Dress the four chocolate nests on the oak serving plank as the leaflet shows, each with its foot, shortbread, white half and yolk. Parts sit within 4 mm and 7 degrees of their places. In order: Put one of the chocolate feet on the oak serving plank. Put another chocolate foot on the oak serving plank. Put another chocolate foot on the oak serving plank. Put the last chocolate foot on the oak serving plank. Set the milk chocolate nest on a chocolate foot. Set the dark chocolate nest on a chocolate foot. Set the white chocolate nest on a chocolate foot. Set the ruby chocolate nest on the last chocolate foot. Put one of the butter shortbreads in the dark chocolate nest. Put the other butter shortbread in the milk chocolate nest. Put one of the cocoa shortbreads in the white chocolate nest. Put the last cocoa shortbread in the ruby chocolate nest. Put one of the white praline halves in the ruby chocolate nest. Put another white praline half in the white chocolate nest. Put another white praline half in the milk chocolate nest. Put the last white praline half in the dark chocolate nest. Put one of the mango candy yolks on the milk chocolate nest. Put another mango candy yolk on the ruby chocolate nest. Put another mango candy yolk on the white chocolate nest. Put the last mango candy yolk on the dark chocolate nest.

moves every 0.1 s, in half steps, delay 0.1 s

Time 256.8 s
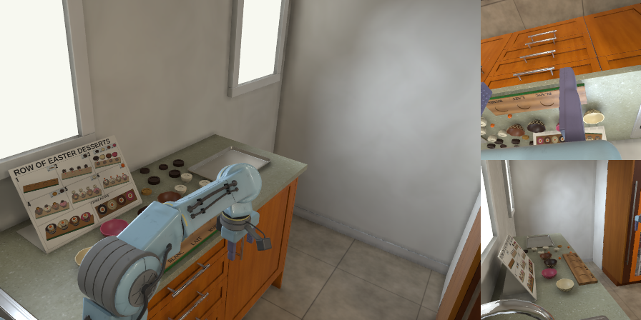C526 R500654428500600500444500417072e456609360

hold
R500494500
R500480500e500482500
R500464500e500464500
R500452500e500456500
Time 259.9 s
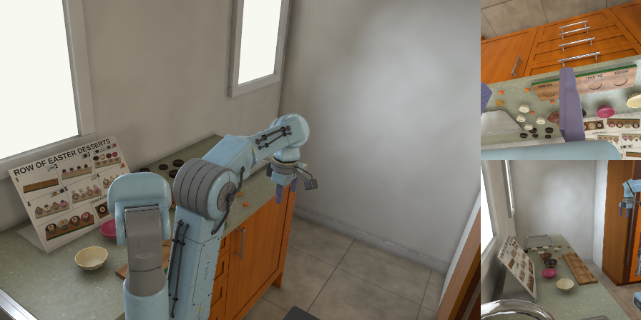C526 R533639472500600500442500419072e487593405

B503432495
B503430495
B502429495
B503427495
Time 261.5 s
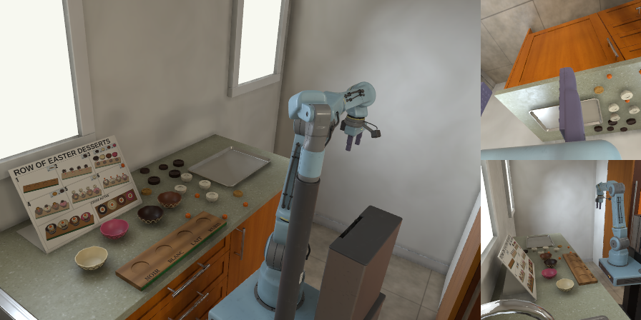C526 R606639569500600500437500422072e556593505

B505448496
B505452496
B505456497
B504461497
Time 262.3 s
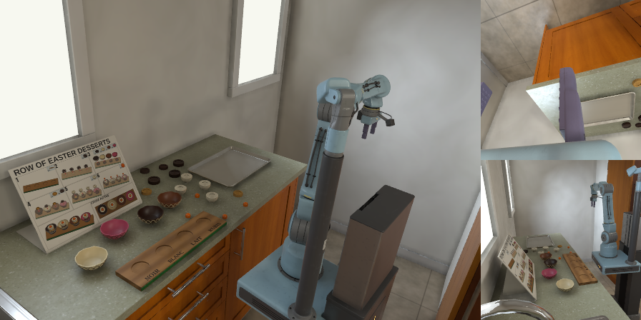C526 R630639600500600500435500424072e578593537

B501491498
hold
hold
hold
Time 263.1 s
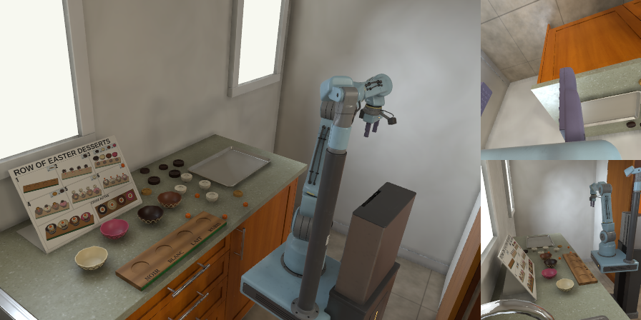C526 R632639604500600500435500424072e581593541

hold
R490504501
R478508506
R457514513
R439520517500502500493
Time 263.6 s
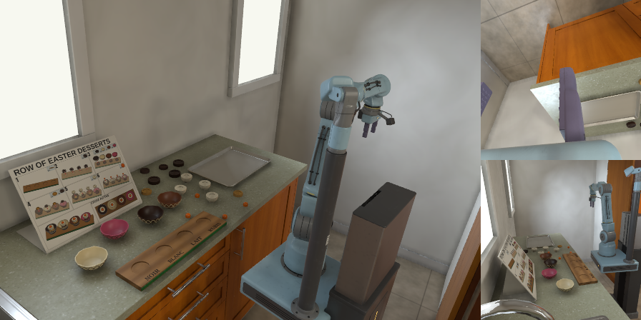C526 R630640604500600500435500424072e580593540

R418528522498508499500
R404534526497516496500
R395538530496528495500
R393538529494538494500
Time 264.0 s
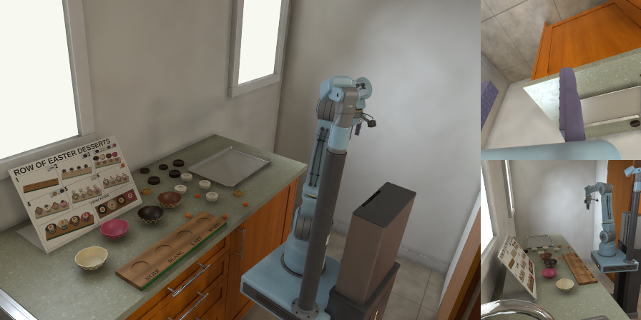C526 R614645609501600499431500428065e576592537

R393538529492544493500
R392538528489548494500
R392538528489550494500
R394538527488550496500
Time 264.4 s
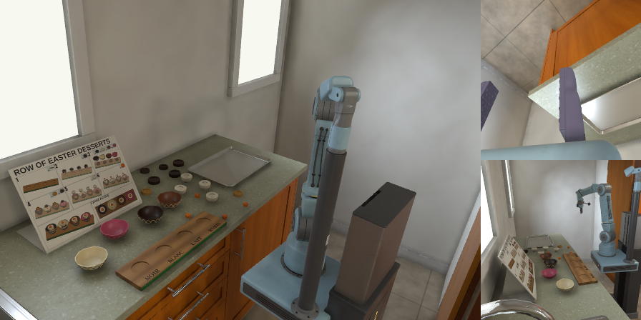C526 R591654615504600492412500453065e573592540

R392538528490548497500
R392538528489548499500
R392538528488550501500
R392538528488550501500
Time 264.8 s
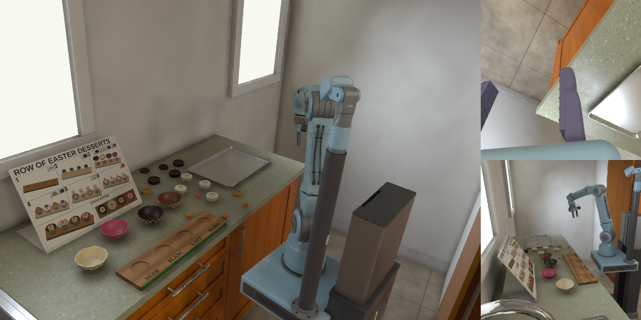C526 R567662621502598483401500488065e568595550

R390538527488550501500
R389536529489550503500
R391538530489550503500
R392538528491548504500
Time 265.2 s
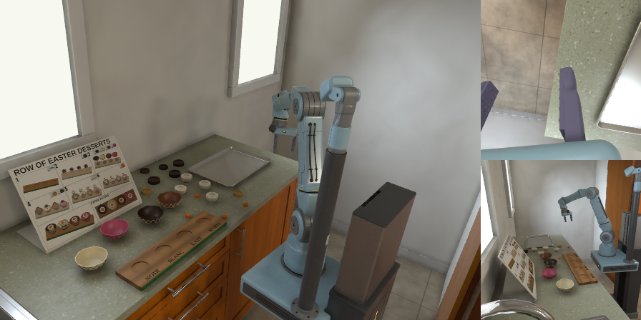C526 R543670627494597475403500525065e561600563

R389538529490548506500
R390536531491550509500e464532546
R390538531491550509500
R390538531493550510500
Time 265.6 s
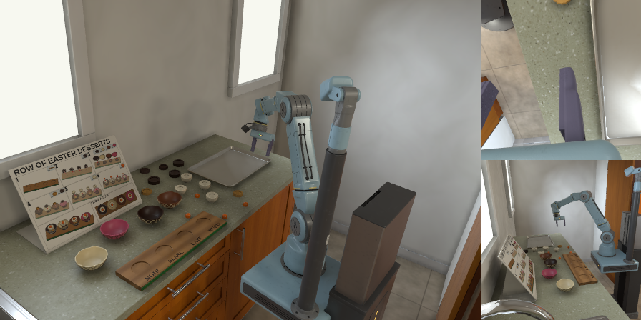C526 R519678634480594472419501558065e552606574

R389538533494550511500
R391536534494550511500
R392536532494548511500
R389536533496550512500
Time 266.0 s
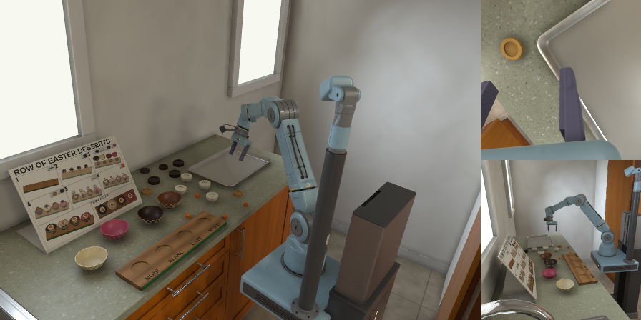C526 R495686640465591476445501584065e541614581

R390536536499550511500
R391536537501550512500
R391538537500550513500
R394538536501548512500
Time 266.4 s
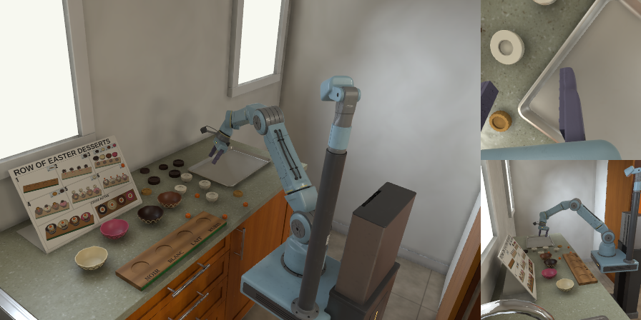C526 R471695648452587489479501598065e529623584

R397538535503542511500
R400540534504534509500
R418536530503522506500
R435532524503512504500
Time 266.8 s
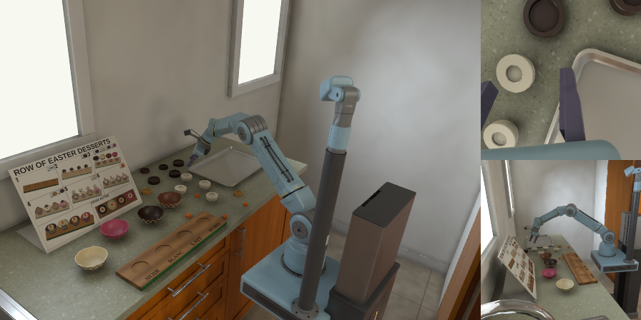C526 R448703655445583505510501599065e515635586

R459526517
R479520509
R494508506
R498502504
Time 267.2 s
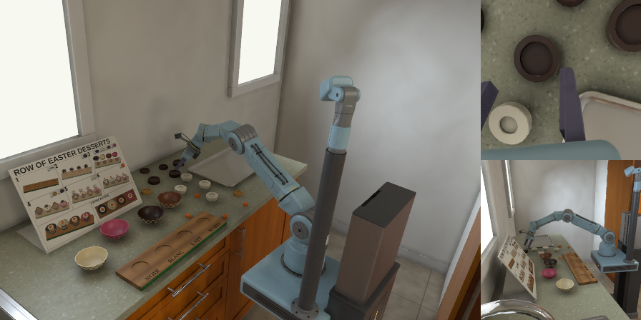C526 R438709658444582509516500599065e509644588

hold
hold
hold
hold
R493504501
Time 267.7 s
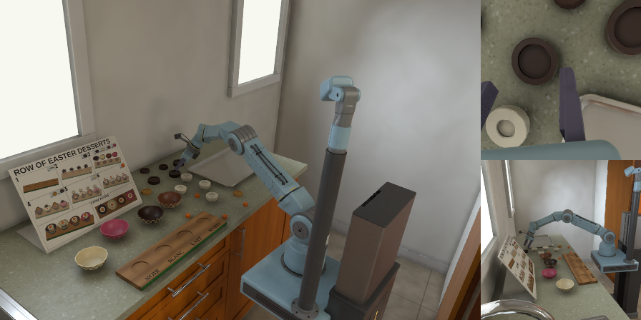C526 R438710658444582509516500599065e509645588

R486512501
R477526501
R475536500
R482540499
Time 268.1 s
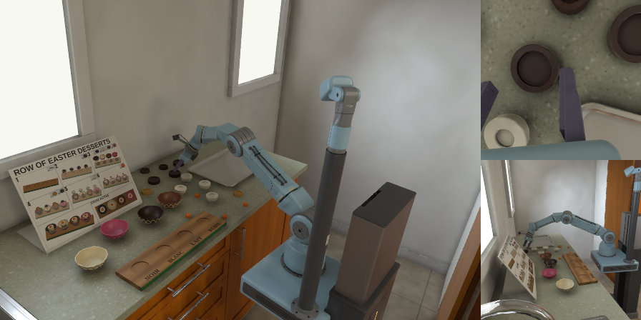C526 R435712659444582509516500599065e507648589

R494532499
R499520497
R499512497
R498508495
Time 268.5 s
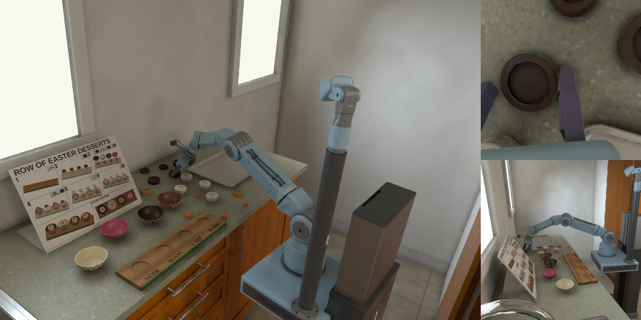C526 R433719659444582509516500599065e505653590

hold
hold
hold
R500500500500502500488
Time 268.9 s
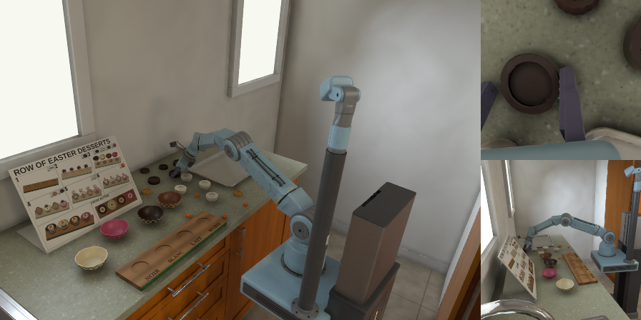C526 R433720658444582509515500599065e505653590

hold
hold
hold
hold
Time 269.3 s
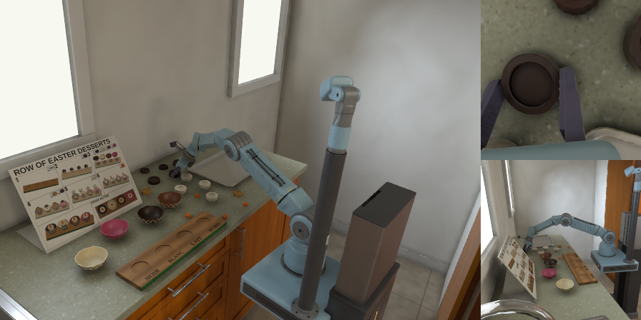C526 R433720658444582509516500599055e505652589

hold
R500494500
R500486500
R501468498
R504452493500498500500
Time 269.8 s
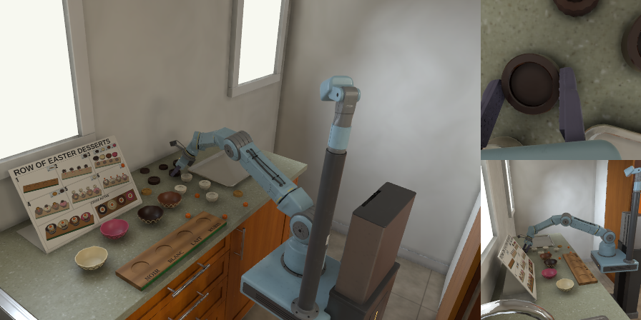C526 R433717658444582509516500599055e505651589

R511438476499496502500
R518432458500492500500
R529440434500484500500
R538456414500478500500
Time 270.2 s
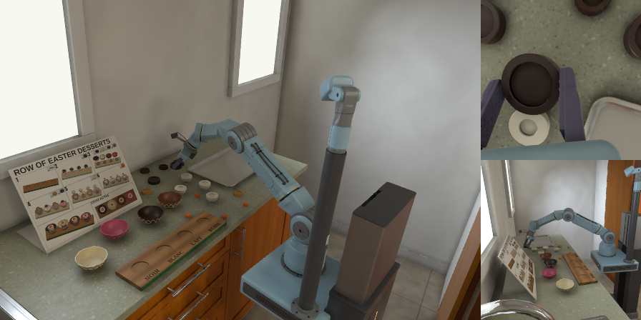C526 R435705651443582507512500599055e508642585

R544476401498476499500
R546490393498476499500
R545502395498476499500
R547508396498476499500
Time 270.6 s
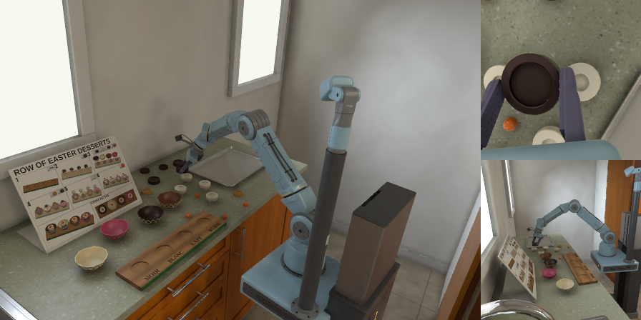C526 R445700630442582497494500600055e517623575

R547514396498476499500
R548516394500476500500
R548516394500474500500
R547514396499474497500
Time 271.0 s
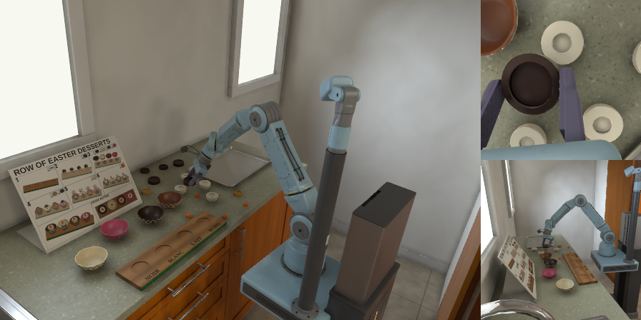C526 R455703607444582487477499597055e526613567

R547516396499476497500
R548516394498476499500
R549516397498476499500
R545514399498476499500e530480478
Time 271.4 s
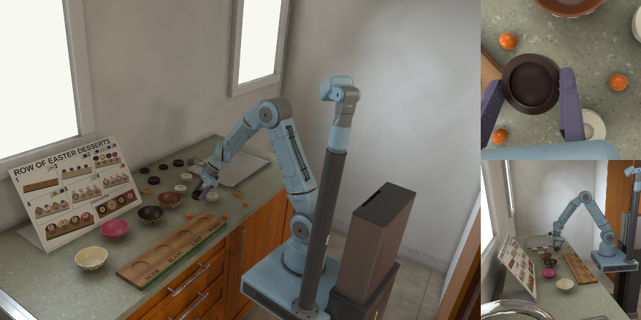C526 R465706585447582477459499591055e533606560

R540512410500482500500
R535510428500490500500
R524508452498494499500
R513506471
